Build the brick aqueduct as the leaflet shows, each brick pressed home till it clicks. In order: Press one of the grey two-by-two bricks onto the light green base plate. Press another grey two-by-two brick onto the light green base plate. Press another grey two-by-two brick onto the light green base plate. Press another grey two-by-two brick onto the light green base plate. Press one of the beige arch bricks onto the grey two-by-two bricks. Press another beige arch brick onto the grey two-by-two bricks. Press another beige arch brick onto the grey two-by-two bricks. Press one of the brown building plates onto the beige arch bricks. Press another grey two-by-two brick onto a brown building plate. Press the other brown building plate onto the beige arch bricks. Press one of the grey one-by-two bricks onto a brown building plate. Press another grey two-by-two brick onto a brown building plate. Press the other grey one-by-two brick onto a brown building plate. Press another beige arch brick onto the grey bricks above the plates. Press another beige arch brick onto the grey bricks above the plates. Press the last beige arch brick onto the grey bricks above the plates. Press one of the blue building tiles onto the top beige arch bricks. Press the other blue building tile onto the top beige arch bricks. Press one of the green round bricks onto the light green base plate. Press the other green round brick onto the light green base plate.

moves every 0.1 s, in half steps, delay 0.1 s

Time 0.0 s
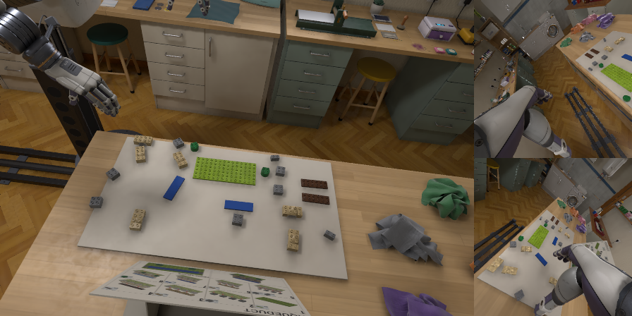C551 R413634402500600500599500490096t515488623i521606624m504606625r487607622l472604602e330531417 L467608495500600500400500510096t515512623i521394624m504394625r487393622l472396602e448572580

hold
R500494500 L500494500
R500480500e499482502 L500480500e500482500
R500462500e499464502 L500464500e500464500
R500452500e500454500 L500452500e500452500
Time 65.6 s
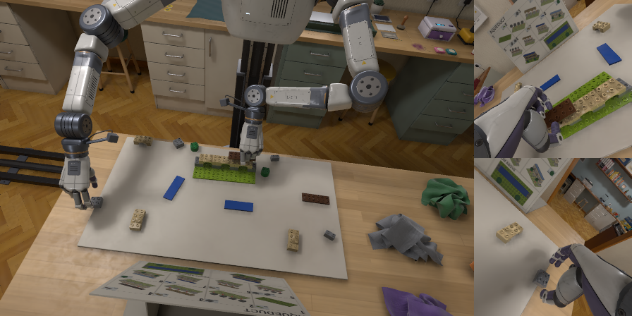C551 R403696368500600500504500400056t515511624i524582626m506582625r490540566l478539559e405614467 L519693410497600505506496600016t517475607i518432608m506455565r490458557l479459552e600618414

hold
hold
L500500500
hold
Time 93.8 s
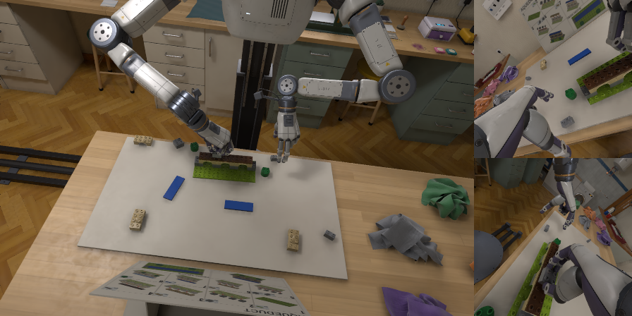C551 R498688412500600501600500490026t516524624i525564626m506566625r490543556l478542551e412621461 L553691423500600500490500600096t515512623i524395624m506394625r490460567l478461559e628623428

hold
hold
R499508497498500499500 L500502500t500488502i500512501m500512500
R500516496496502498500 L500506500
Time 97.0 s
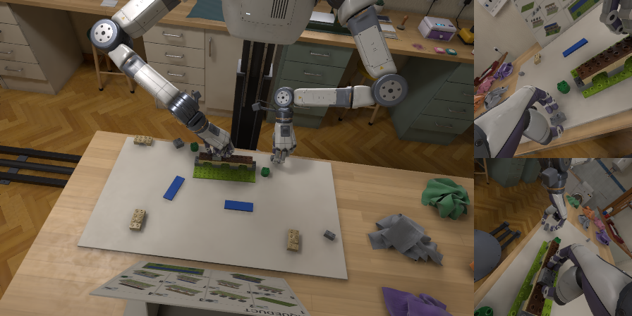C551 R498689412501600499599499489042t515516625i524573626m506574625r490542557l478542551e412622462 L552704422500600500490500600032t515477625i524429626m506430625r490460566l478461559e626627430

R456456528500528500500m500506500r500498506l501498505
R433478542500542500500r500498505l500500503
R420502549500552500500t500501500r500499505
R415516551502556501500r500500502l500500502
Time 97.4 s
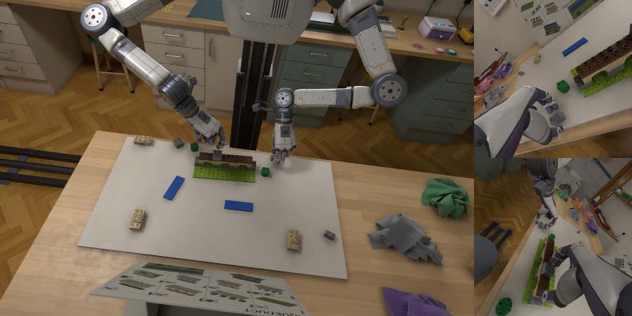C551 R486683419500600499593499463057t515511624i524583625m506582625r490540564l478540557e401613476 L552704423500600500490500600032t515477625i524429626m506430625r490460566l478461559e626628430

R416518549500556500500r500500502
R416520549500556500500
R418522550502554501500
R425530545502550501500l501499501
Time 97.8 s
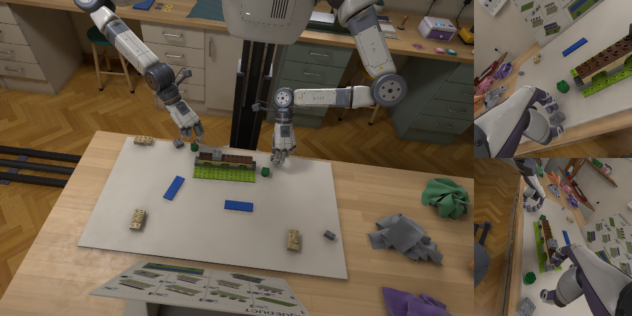C551 R470686428500600499575500434056t515511624i524583625m506582625r490540566l478540559e395606490 L552704422500600500490500600032t515477625i524429626m506430625r490460566l478461559e626628430

R436540539500542500500
R461544524500526500500
R482540510
R498526499
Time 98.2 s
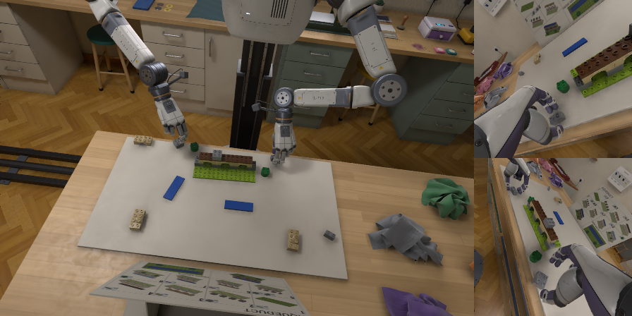C551 R460694435500600500557500418056t515511624i524583625m506582625r490540566l479539560e393600500 L552704423500600500490500600032t515477625i524429626m506430625r490460566l478461559e626628430

hold
hold
hold
R500516500500502500500t500505500i500495500m500495500 Lt500494500i500507500m500506500
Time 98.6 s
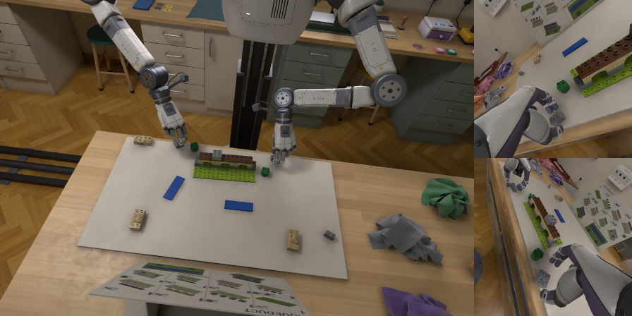C551 R460696435500600500557500418056t515511624i524583625m506582625r490540566l479539560e394602500 L552704423500600500490500600032t515477625i524429626m506430625r490460566l478461559e626628430

R500530500 Li500506500m500504500
R500536500t500505500i500495500m500495500 Lt501491498i499505499m500504499r500500499l500500499
R500532500t500504500i500495500m500495500 Lt500496500i500506500m500505500r500500501l501500500
R500524500t500504500i500495500m500495500 Lt500497500i500505500r500500501
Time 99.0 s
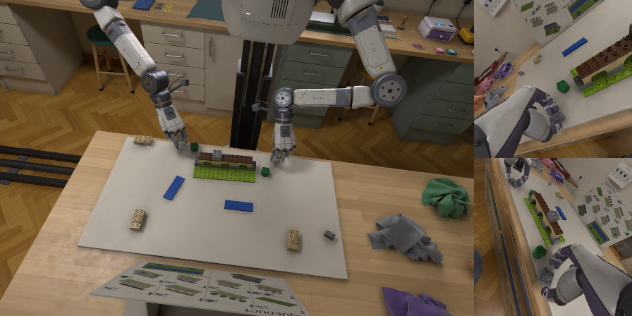C551 R460702435500600500556500417044t515517624i524577625m506576625r490540566l479539560e395607500 L552704422500600500490500600017t516468624i523437625m506436625r490460566l478461559e626628430

R500514500t500504500i500496500m500495500 L500496500i500505500m500504500
Rt500504500i500496500m500495500 L498480499500502500500t500497500m500504500
Rt500504500i500496500m500495500 L496464498500508500500t500494499i499504499m500503499r500500499
R500500500t500504500i500496500m500495500 L487460494500526500500t501484495i499508497m500507497r500500497l500499498e511466481
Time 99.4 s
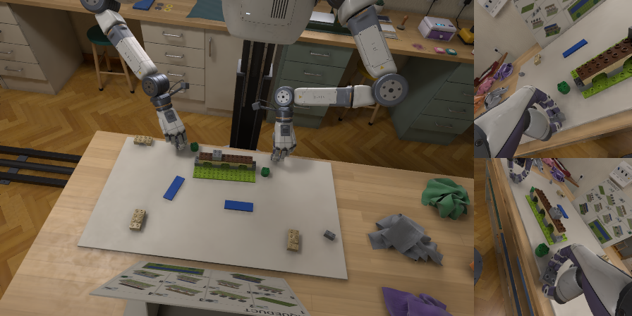C551 R460704435500600500556500417035t515521625i524572625m506570625r490540566l479539560e396608500 L552702422500600500492500600014t515468625i524440626m506440626r490460566l479461559e627627430

Rt500505500i500496500m500495500 L478466490500544500500t502477491i498512496m500510495l500500497e512456475
Rt500505500i500496500m500495500 L473476488500554500500t502480492i498510496m499508495r500500497e512450473
Rt500500499m500501500 L471480487499558502500t502482493m499509496r500500497l501500498e512450475
R500492500t501511497i500497499m500495498r500500499l500500499 L470482484499560502500t502483495r500500497l501499498
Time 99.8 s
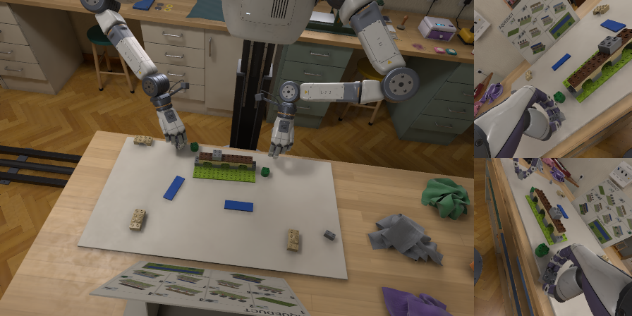C551 R460704435500600500556500417029t515524625i524568625m506567626r490540566l479539560e396608500 L548696421500600500522500598011t515466624i523441625m506440624r490460563l479461556e629620426

R500482500t502523494i499492498m499490496r500500497l500500498 L470484484500560500500i499510497r500500497l501499498
R500466500t503531490i498487496m499485494l501500497 L469484486502560501500t502483494m500508497r500500497l500500498
R498458499r500500497 L469482486502560501500l500500498e495440472
R500468500i498485496m500484494r500500497l501500497 L472482485500558500500t501485495i499509497m500507497r500499497l500500498e488436468
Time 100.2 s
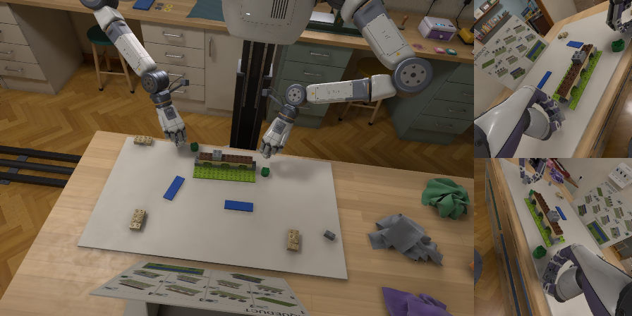C551 R460699435500600500556500417026t516526624i523568625m506567625r490540564l479539557e395606501 L542692418500600500560500580011t515466624i524441626m506440625r490460559l479460554e630610421

Rr500500497 L470482484500558500500t501487495i498508497l500499498e480436467
Rt502529490r500500497l500500498 L469484486502560501500t501488496m499506498e472434465
Rr500500497l500500498 L467484485502560501500i498507498r500499499l500499499e458428461
L467484485502560501500t501487496i499507498l500499499e441424460
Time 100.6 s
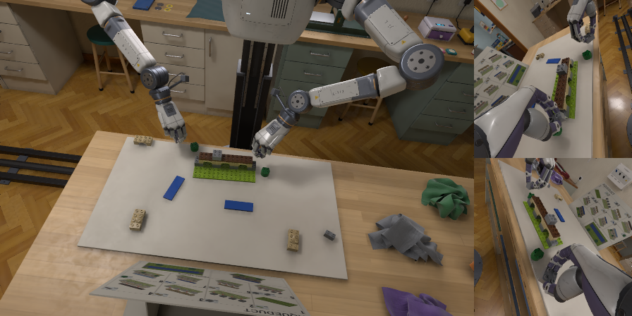C551 R460697435500600500556500417026t515526624i523567625m507566625r491540560l479539554e394603501 L535689414500600500590500544011t515467624i523441625m506441625r490459557l478459551e624593412

Rr499501497l500501498 L469484486502558501500t501486496r499499499e428416460
L471484487502556501500r499499499e421420466
L473490488500552500500t501487496e418430473
L480504491500538500500e433460483
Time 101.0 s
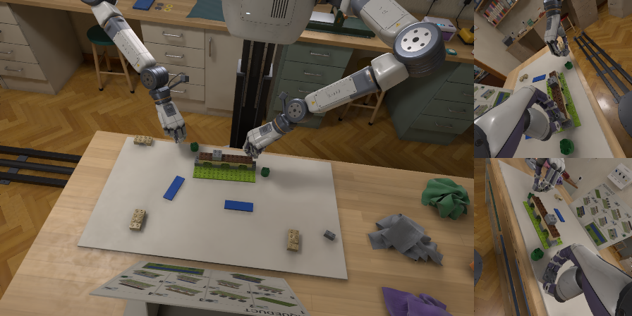C551 R460697435500600500556500417026t515526624i523567625m507566625r490541557l479540552e394603501 L529686411500600500600500506011t515467624i524441626m506440625r490458556l478458551e609578405

Rr500502499l500501499 L489516495500524500500t501488496r500499500e454488490
L496516500
Li499507498
hold
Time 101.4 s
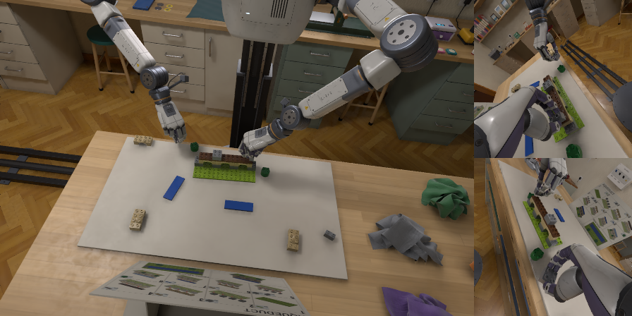C551 R460697435500600500556500417026t515526624i523567625m507566625r490542556l478541551e394603501 L527688411500600500600500495011t515467624i524441626m506440625r490457556l478458551e603576404

hold
hold
L498508499501496503500
L497516497502492505500
